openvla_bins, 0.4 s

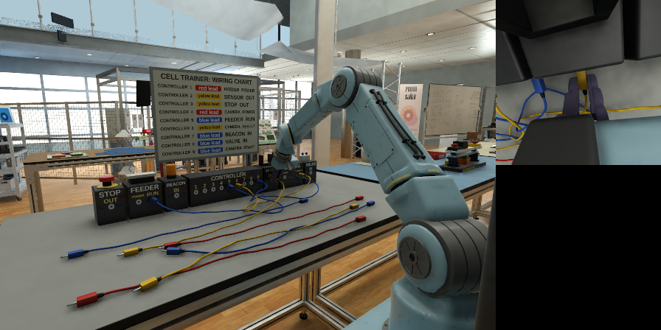R 104 50 1083, -24 83 51, 82 -11 56, 13. Base. Camera 293, -1 -99 -17

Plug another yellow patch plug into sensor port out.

124 127 133 128 128 128 0 128 128 128
